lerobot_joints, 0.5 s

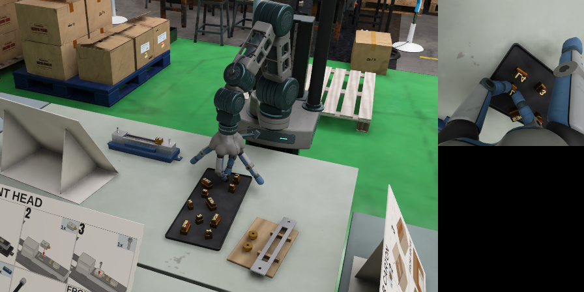R joints -21 42 7 136 0 37 -13, 465 -38 881, 0 0 -100, 99 -15 0, 7, tips 0 -12 157, 121 0 141, 0 14 157, -120 0 141. Torso joints 583. Base. Camera 1657 306 1703, -83 -26 -50, -32 95 4
{"j1.pos": -20.7, "j2.pos": 41.9, "j3.pos": 6.8, "j4.pos": 136.3, "j5.pos": -0.1, "j6.pos": 36.9, "j7.pos": -12.7, "grip.pos": 4, "thumb_x.pos": 0.0, "thumb_y.pos": -11.6, "thumb_z.pos": 157.3, "index_x.pos": 121.0, "index_y.pos": 0.0, "index_z.pos": 140.9, "middle_x.pos": 0.0, "middle_y.pos": 14.1, "middle_z.pos": 157.2, "ring_x.pos": -120.4, "ring_y.pos": 0.0, "ring_z.pos": 141.2, "t1.pos": 582.7, "forward.pos": 0.0, "left.pos": 0.0, "turn_left.pos": 0.0}

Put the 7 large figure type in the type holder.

{"j1.pos": -22.4, "j2.pos": 46.3, "j3.pos": -0.3, "j4.pos": 131.7, "j5.pos": -0.1, "j6.pos": 48.6, "j7.pos": -12.9, "grip.pos": 0, "thumb_x.pos": 0.0, "thumb_y.pos": 1.0, "thumb_z.pos": 149.8, "index_x.pos": 107.4, "index_y.pos": 0.0, "index_z.pos": 150.9, "middle_x.pos": 0.0, "middle_y.pos": -4.9, "middle_z.pos": 146.2, "ring_x.pos": -107.2, "ring_y.pos": 0.0, "ring_z.pos": 150.9, "t1.pos": 582.2, "forward.pos": 0.0, "left.pos": 0.0, "turn_left.pos": 0.0}
